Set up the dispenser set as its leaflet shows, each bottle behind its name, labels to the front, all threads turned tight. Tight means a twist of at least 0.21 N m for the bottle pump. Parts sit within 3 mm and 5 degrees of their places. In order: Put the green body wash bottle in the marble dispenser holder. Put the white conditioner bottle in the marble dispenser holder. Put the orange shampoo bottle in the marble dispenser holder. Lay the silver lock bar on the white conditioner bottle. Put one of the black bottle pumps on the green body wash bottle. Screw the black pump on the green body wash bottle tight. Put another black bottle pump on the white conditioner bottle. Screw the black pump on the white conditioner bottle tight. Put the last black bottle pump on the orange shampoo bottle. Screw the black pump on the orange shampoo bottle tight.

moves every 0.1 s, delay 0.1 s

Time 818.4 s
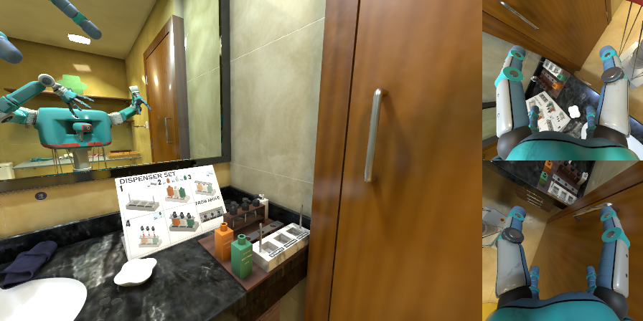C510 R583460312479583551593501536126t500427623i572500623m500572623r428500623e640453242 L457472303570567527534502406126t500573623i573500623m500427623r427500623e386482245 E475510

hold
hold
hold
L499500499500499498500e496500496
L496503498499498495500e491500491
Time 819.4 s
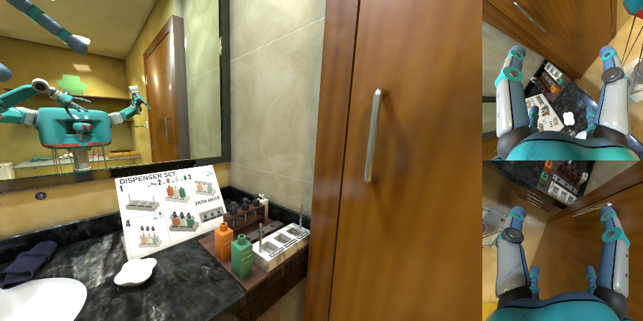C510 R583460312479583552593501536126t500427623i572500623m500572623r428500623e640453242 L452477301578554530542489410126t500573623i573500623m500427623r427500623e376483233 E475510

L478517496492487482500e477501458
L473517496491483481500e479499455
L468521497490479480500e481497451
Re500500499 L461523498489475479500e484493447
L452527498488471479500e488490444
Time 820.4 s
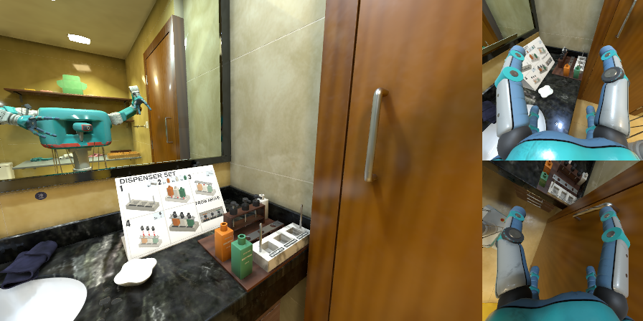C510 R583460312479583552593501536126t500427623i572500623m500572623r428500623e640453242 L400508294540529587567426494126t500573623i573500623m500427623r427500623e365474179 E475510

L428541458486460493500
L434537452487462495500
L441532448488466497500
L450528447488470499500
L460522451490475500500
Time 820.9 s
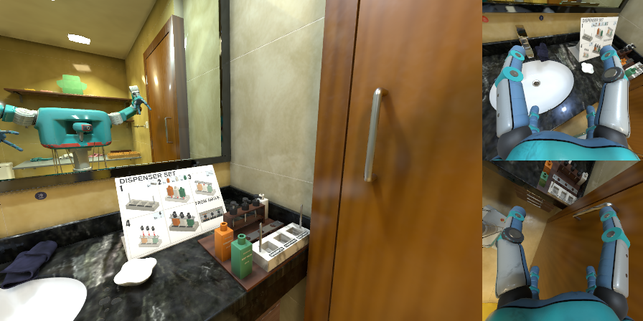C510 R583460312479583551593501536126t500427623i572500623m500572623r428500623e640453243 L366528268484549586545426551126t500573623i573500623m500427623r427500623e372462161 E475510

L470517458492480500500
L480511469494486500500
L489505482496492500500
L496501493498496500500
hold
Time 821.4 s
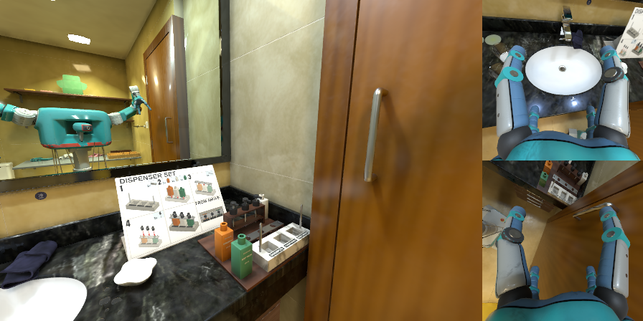C510 R583460312479583552593501536126t500427623i572500623m500572623r428500623e640453243 L355534254465557574531432567126t500573623i573500623m500427623r427500623e376458156 E475510

hold
hold
hold
hold
L501498500
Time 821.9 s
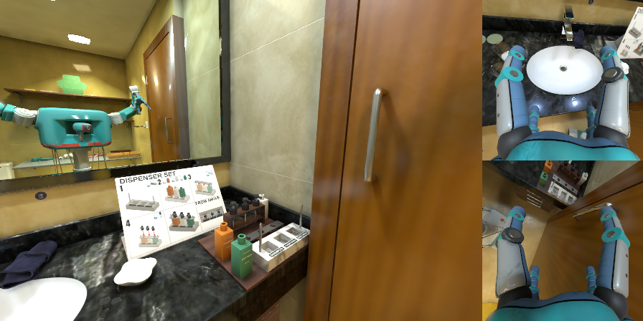C510 R583460312479583552593501536126t500427623i572500623m500572623r428500623e640453242 L356534254465557574531432567126t500573623i573500623m500427623r427500623e376459156 E475510

hold
hold
hold
B501500498
B503500493
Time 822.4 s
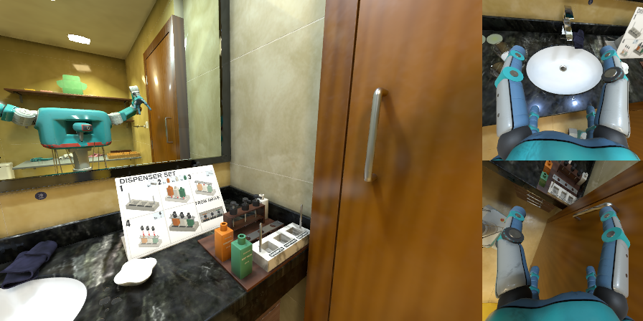C510 R583460312479583552593501536126t500427623i572500623m500572623r428500623e640453243 L356533254465557574531432567126t500573623i573500623m500427623r427500623e376458156 E475510

B506500483
B510500472
L500499502 B514500463
R501499500 B517499454
R501499500 B520499446
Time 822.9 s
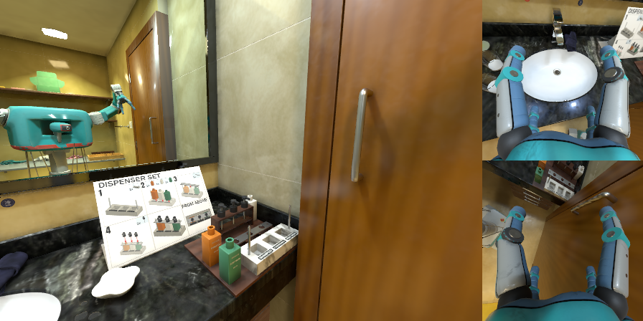C510 R583460311479583552593501536126t500427623i572500623m500572623r428500623e640453242 L356533254465557574531432567126t500573623i573500623m500427623r427500623e375459157 E475510

L500499501 B523498440
B526498434
L500499502500501500500 B528498429
B530497424
R500499499 B531496420
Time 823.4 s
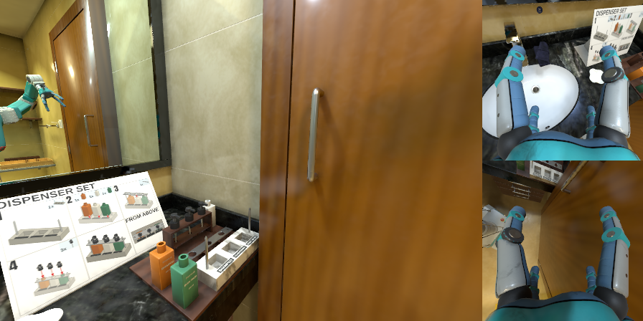C510 R583460311479583552593501536126t500427623i572500623m500572623r428500623e640453242 L356533254466557575531432566126t500573623i573500623m500427623r427500623e375459157 E475510

L501499500 B533495420
B533495423
B533495424
B533494426
B532492431
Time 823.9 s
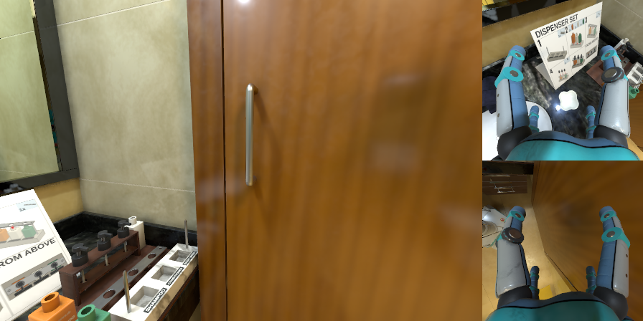C510 R583460311479583552593501536126t500427623i572500623m500572623r428500623e640453242 L356533254466557575531432566126t500573623i573500623m500427623r427500623e376459157 E475510

B531492438
B529491442
B528490448
B525489454
B522488460
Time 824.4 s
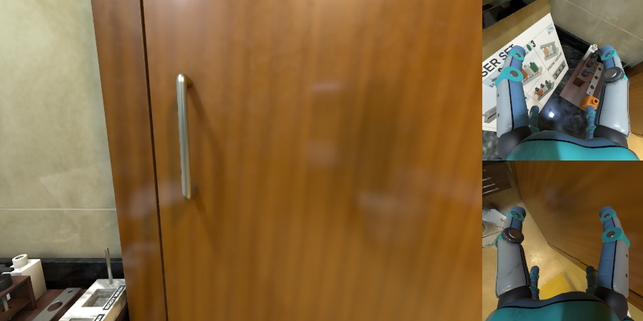C510 R583460311479583552593501536126t500427623i572500623m500572623r428500623e640453242 L356533254466557575531432566126t500573623i573500623m500427623r427500623e376459157 E475510

R501499501 L501498500 B519488468
L500499498 B516487476
R499499500 L499499498 B512486485
L500499498500499500500 B508486494
R500499500 L500498498 B503485501
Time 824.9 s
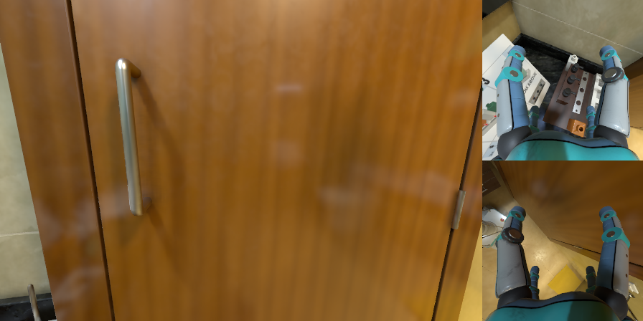C510 R583460312479583551593501536126t500427623i572500623m500572623r428500623e640453242 L356533254465557574531432567126t500573623i573500623m500427623r427500623e376458156 E475510

B499485504
B499485495
B501485477
R501500501 L501499503 B502485460
R501500502 L501500504 B503485453
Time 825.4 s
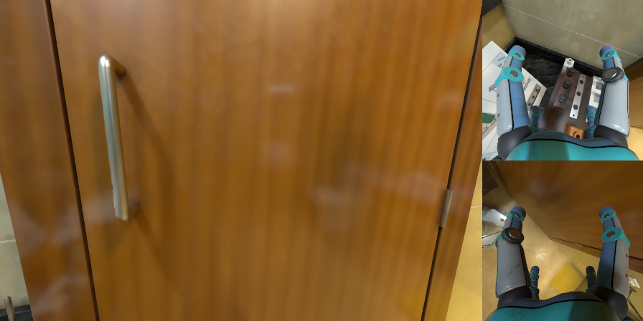C510 R583460312479583552593501536126t500427623i572500623m500572623r428500623e640453242 L356533254465557574531432567126t500573623i573500623m500427623r427500623e376458156 E475510

B504485455
B502484469
B499483491
R499499500 L500498498
R501499498
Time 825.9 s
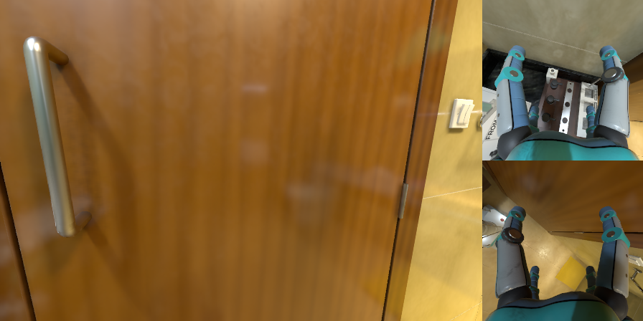C510 R583460312479583551593501536126t500427623i572500623m500572623r428500623e640453242 L356533254465557574531432567126t500573623i573500623m500427623r427500623e376458156 E475510

R501499499
R500499501
hold
hold
hold
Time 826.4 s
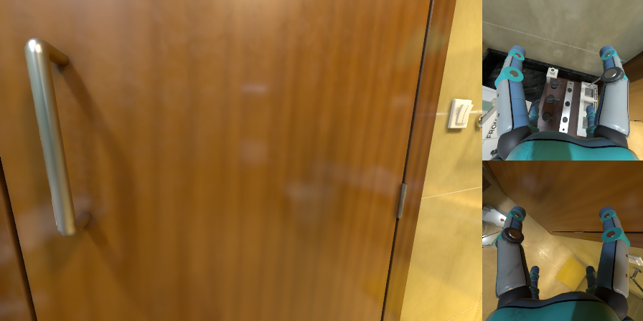C510 R583460312479583551593501536126t500427623i572500623m500572623r428500623e640453242 L356533254465557574531432567126t500573623i573500623m500427623r427500623e376458156 E475510

B500500500 E502501
E514505
E539513
E570524
E602535
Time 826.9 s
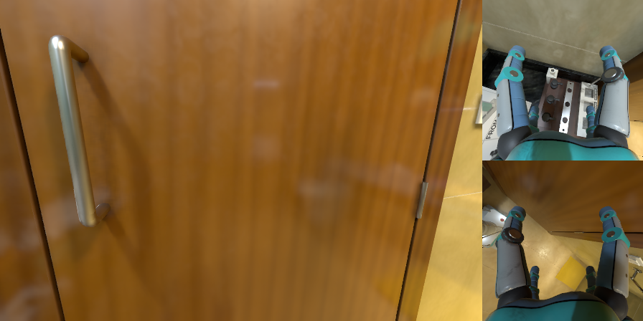C513 R593459300486583554597501523126t500427623i572500623m500572623r428500623e641452224 L360532272475557578539432562126t500573623i573500623m500427623r427500623e367457173 E483512

E628544
E647551
E658554
E658554
E649551
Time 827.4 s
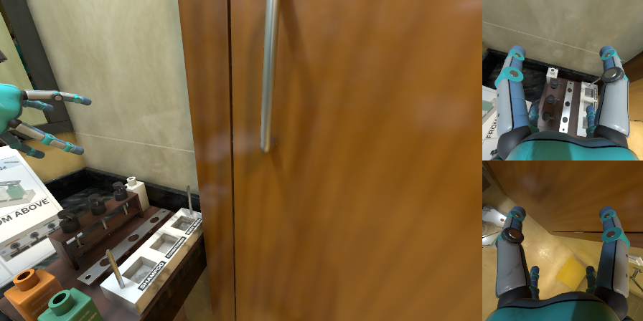C527 R617453217527583549587501450126t500427623i572500623m500572623r428500623e599446128 L430526357536557574571432518126t500573623i573500623m500427623r427500623e366452280 E526527

E631545
E604536
E571524
hold
hold
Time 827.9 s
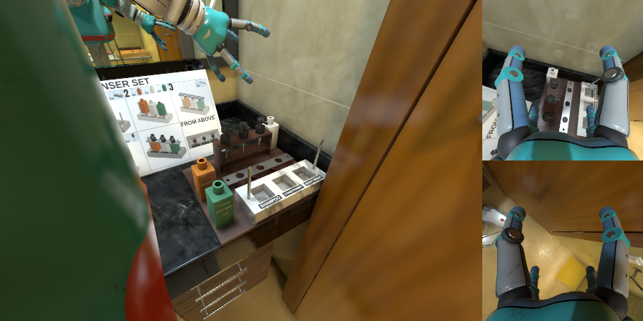C538 R595449159548583528548501413126t500427623i572500623m500572623r428500623e534442093 L506522376569557545570432479126t500573623i573500623m500427623r427500623e413448343 E557538

hold
hold
hold
hold
hold
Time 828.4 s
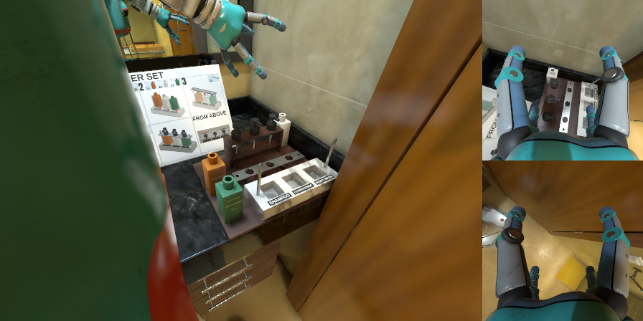C538 R594449158548583527548501412126t500427623i572500623m500572623r428500623e533442092 L508522376569557544570432478126t500573623i573500623m500427623r427500623e414447344 E558538

L500496500t500492500i492500500m500508500r508500500
L500494500t500488500i488500500m500512500r512500500
L500493500t500489500i489500500m500511500r511500500
L500493499t500491499i489500499m500511499r511500499
Lt500494500i489500500m500511500r511500500
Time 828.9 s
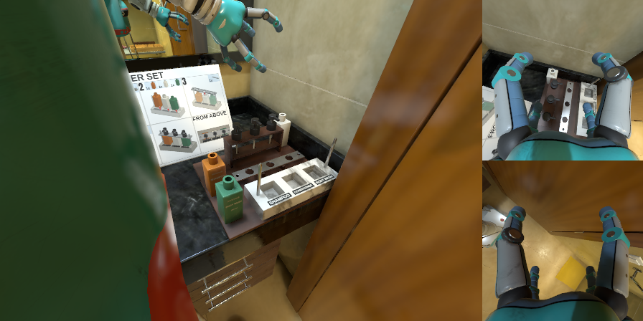C538 R594449158548583527548501412126t500427623i572500623m500572623r428500623e533442092 L508520376569557544570432478105t500559623i559500623m500441623r441500623e413446343 E558538

Lt500495500i489500500m500511500r511500500
Lt500495500i488500500m500512500r512500500
Lt500494500i488500500m500512500r512500500
Lt500492500i488500500m500512500r512500500
Lt500491500i488500500m500512500r512500500
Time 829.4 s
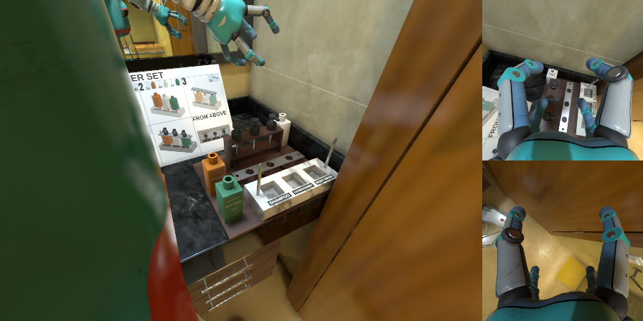C538 R594449158548583527548501412126t500427623i572500623m500572623r428500623e533442092 L508520376569557544570432478079t500550623i542500623m500458623r458500623e413446343 E558538

Lt500491500i488500500m500512500r512500500
Lt500492500i488500500m500512500r512500500
Lt500488500i495500500m500505500r505500500
L501500500499499500500t500488500i494500500m500506500r506500500
L503505497496496499500t500488500
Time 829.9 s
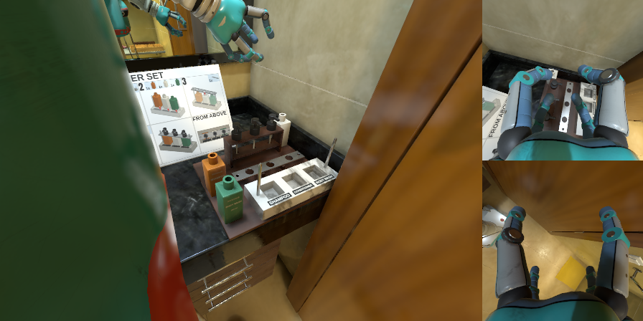C538 R594449158548583527548501412126t500427623i572500623m500572623r428500623e533442092 L508520376569558544570432479050t500534623i529500623m500471623r471500623e413446343 E558538

L506512494491493499500t500497499i491500498m500509498r509500498
L509519489486489499500t500488495i479500491m500521491r521500491
L509527485482485499500t500497499i496500499m500504499r504500499
L507534478478481500500t500490497i491500496m500509496r509500496e517527517
L502540471475478502500t500502502i511500504m500489504r489500504e515535516
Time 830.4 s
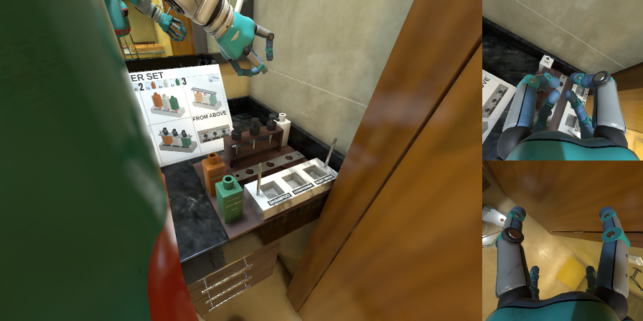C538 R594449158548583527548501412126t500427623i572500623m500572623r428500623e533442092 L512532369560568542570430514026t500523621i516500620m500484620r484500620e420455350 E558538

L495546463471475504500t500503502e513541514
L490545456470474507500e509544511
L484542451469473510500e506548505
L479537447469474512500e500550500
L476529446471477513500e497547495
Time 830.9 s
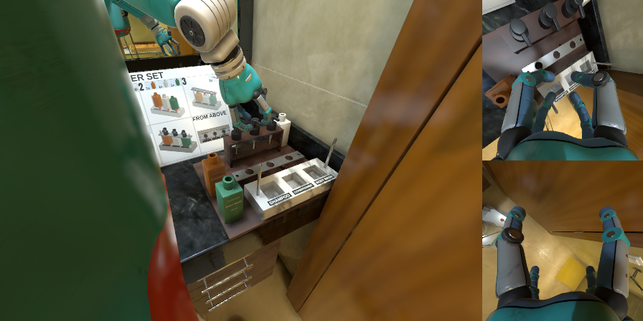C538 R594449158548583527548501412126t500427623i572500623m500572623r428500623e533442092 L505556344532593519554465577037t500526623i525500623m500475623r475500623e424479354 E558538

L475521449474480514500e493541493
L476513455477483513500e493536490
L480507463481487511500e492528490
L485503473486491508500e493521491
L491501484492495505500e496513494
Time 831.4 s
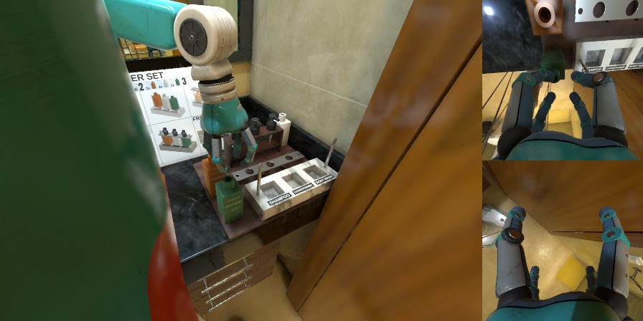C538 R594449158548583527548501412126t500427623i572500623m500572623r428500623e533442092 L493563321510599488532509594038t500526623i525500623m500475623r475500623e420496349 E558538

L496500494496498502500
L499499499499499501500
hold
hold
L500502501500501500500
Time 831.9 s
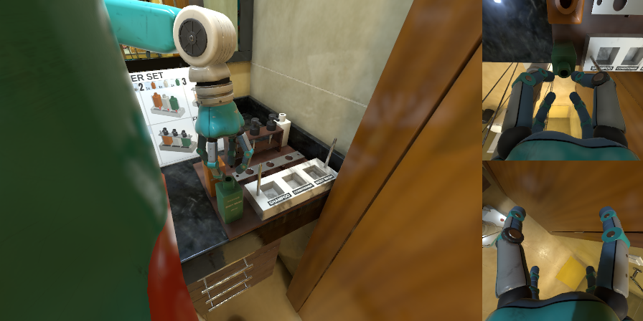C538 R594449158548583527548501412126t500427623i572500623m500572623r428500623e533442092 L492563319508598485529512595038t500526623i525500623m500475623r475500623e420498349 E558538

L500507502
L500512503500501499500
L501515503
L501516501
L501516499501501500500t500496500i497500500m500503500r503500500
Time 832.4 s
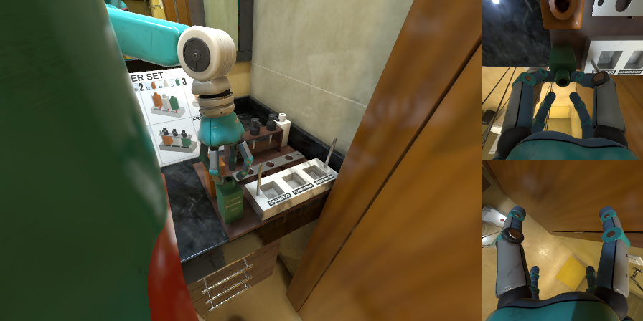C538 R594449158548583527548501412126t500427623i572500623m500572623r428500623e533442092 L492570320509598484530512594038t500526623i525500623m500475623r475500623e420501347 E558538

L501512498i496500500m500504500r504500500
L501507498t500496500i496500500m500504500r504500500
Lt500496500i496500500m500504500r504500500
L500500500t500496500i496500500m500504500r504500500
Lt500496500i496500500m500504500r504500500
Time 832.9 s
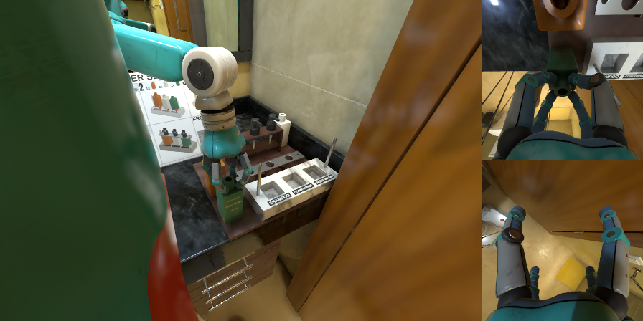C538 R594449158548583527548501412126t500427623i572500623m500572623r428500623e533442092 L493574320508599485531512594026t500520623i520500623m500480623r480500623e421504346 E558538

Lt500496500i495500500m500504500r504500500
Lt500495500i501500500m500505500r504500500
Lt500501500i501500500m500505500r505500500
L500498500m500499500r505500500
L501493500t500495498i492500498m500506497r505500498
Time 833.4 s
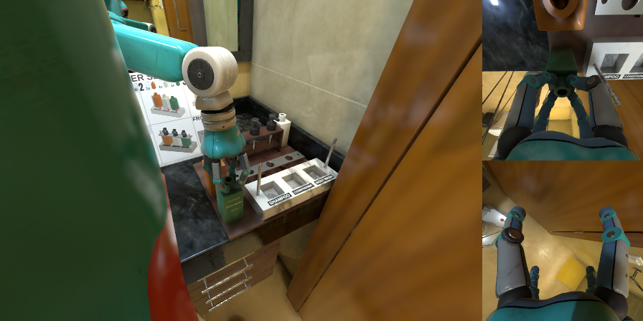C538 R594449158548583527548501412126t500427623i572500623m500572623r428500623e533442092 L493574320508599485531512594022t500519623i520500623m500483624r484500624e421504346 E558538

L503486498t500490496i487500494m500511494r510500494
L511475492t500493497i490500496m500508496r506500496
L521466486t500493497i489500495m500509496r507500496
L531463481t500492497i487500495m500510496r508500496
L537466482499500500500t500491496i485500494m500511495r510500495
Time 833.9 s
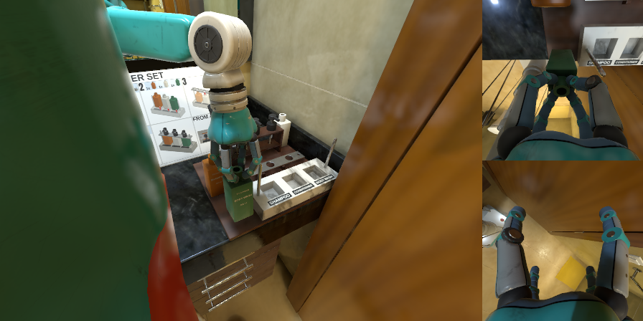C538 R594449158548583527548501412126t500427623i572500623m500572623r428500623e533442092 L501561315509599485531511594018t500516623i519500623m500485622r486500622e430505350 E558538

L542474496t500490495i484500492m500513494r511500494
L544483514t500489495i482500491m500514493r513500493e542508504
L545491529t500489494i481500490m500515492e537503503
L546496537e534500502
L547497541
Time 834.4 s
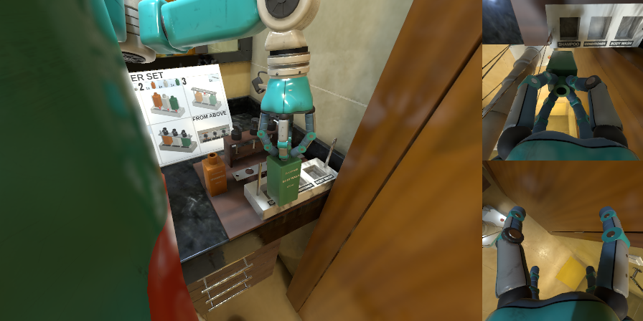C538 R594449158548583527548501412126t500427623i572500623m500572623r428500623e533442092 L525553324508598484531512594017t500516623i519500623m500485622r486500622e452508352 E558538

L547498542m500514493
L546498541
L544500540
L536507533
L527513525
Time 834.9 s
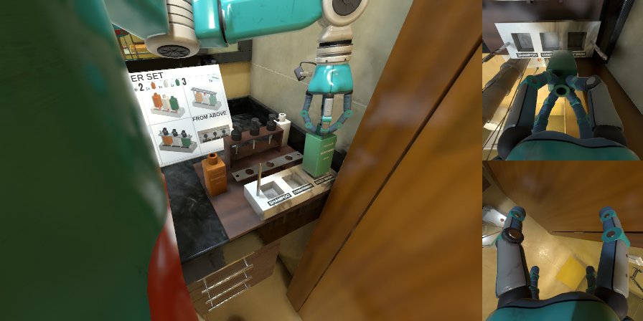C538 R594449158548583527548501412126t500427623i572500623m500572623r428500623e532442092 L550556346508598484532513594017t500516623i519500623m500485622r486500622e472506351 E558538

L514515514
L505513506
L500508501
Lt500488494r512500494
hold
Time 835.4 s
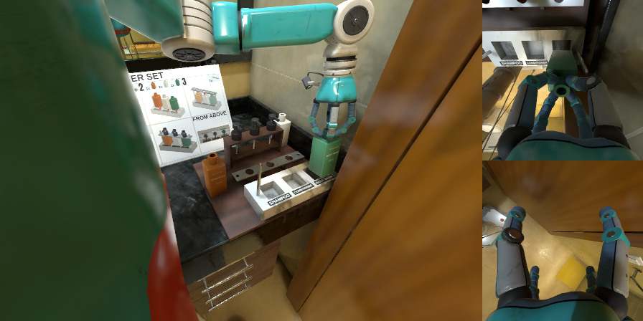C538 R594449158548583527548501412126t500427623i572500623m500572623r428500623e533442092 L552561348508598484532512594017t500516623i519500623m500485622r486500622e476507350 E558538

hold
hold
hold
hold
L499499500r511500495
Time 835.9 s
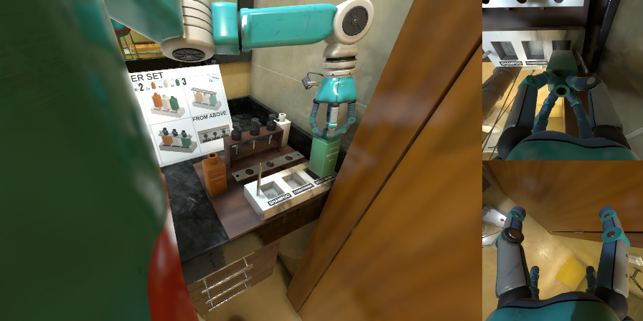C538 R594449158548583527548501412126t500427623i572500623m500572623r428500623e533442092 L552561348508598485532512594017t500516623i519500623m500485622r486500622e476507350 E558538

hold
L499498500
hold
hold
L500499500501499500500
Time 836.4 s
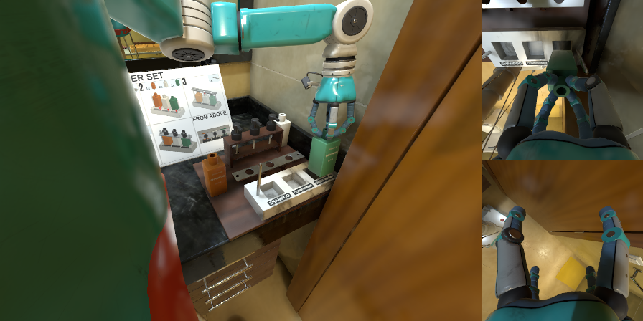C538 R594449158548583527548501412126t500427623i572500623m500572623r428500623e533442092 L552561348508598485531512594017t500516623i519500623m500485622r486500622e476507350 E558538

L500501500503499501500
L500502500505498503500
L500503499506498504500
L500505499505498503500i480499489
L500506500504499502500
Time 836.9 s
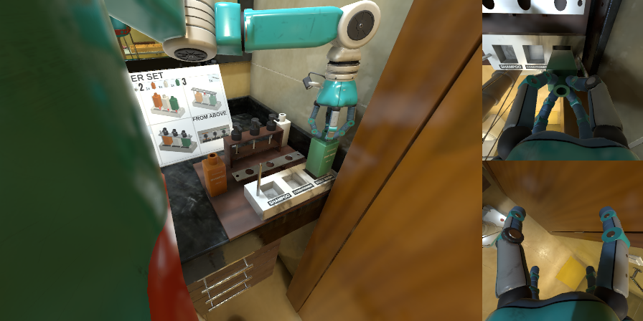C538 R594449158548583527548501412126t500427623i572500623m500572623r428500623e533442092 L552563349504600493528506596017t500516623i519500623m500485622r486500622e478507349 E558538

L500507500503499501500
L500507500
L499506500
L499503500
hold
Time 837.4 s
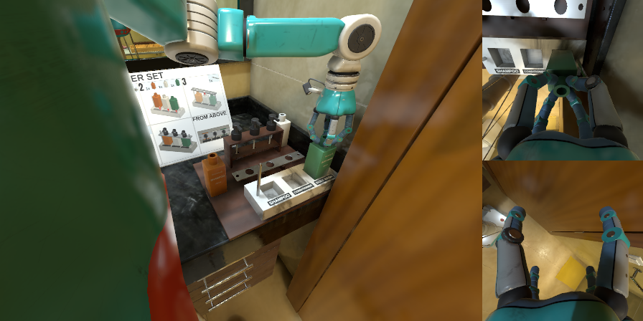C538 R594449158548583527548501412126t500427623i572500623m500572623r428500623e533442092 L552567349503600495527504596017t500516623i519500623m500485622r486500622e478509348 E558538

hold
Li480499489r510499495
hold
L500500500
L500504500
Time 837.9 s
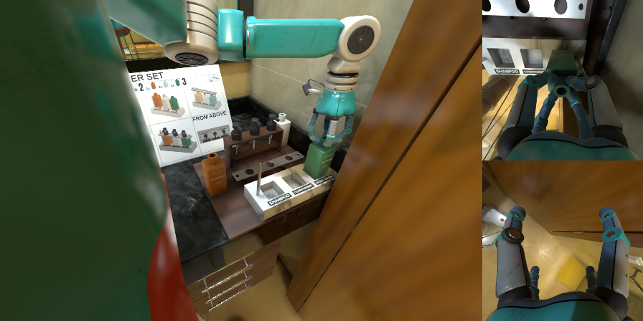C538 R594449158548583527548501412126t500427623i572500623m500572623r428500623e533442092 L552567349503600495527504596017t500516623i518500623m500485622r486500622e478509348 E558538

L500509499
L499512499
L499512500
L500507500
hold
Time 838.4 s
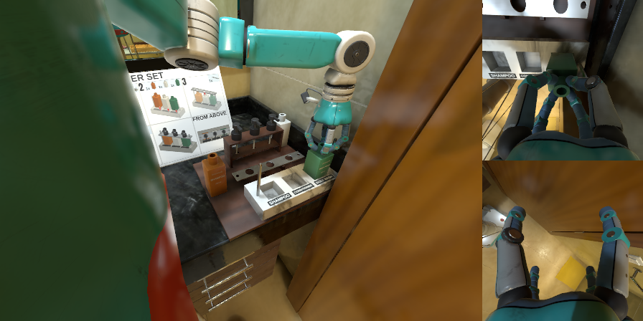C538 R594449158548583527548501412126t500427623i572500623m500572623r428500623e533442092 L552573349503600495527504596017t500516623i518500623m500485622r486500622e479511347 E558538

hold
hold
Lt500494497i489500495m500507497r505500498
Lt500499500i499500500m500501500r501500500
Lt500501500i501500500m500499500r499500500
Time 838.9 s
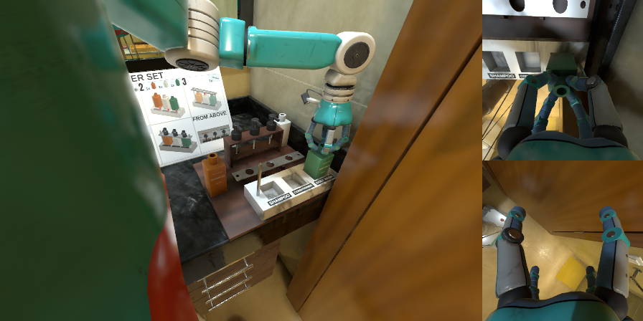C538 R594449158548583527548501412126t500427623i572500623m500572623r428500623e533442092 L552572349503600495527504596018t500517623i519500623m500485622r486500622e479511347 E558538

Lt500502500i502500500m500497500r497500500
Lt500504500i503500500m500496500r496500500
Lt500506499i506500499m500493500r492500500
Lt500506499
Lt500504500i502500500r494500501
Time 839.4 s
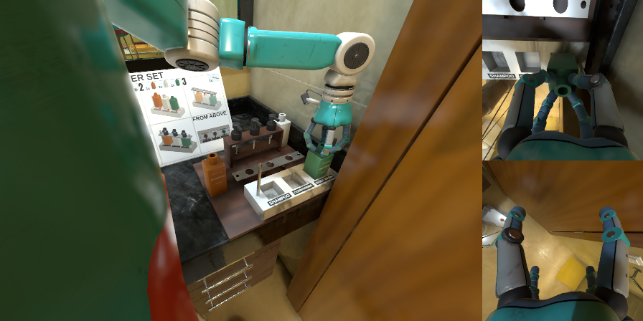C538 R594449158548583527548501412126t500427623i572500623m500572623r428500623e533442092 L552573349503600495527504596031t500523622i525500623m500479623r479500622e479511347 E558538

Lt500501501m500497501
hold
Lr499500500
hold
hold
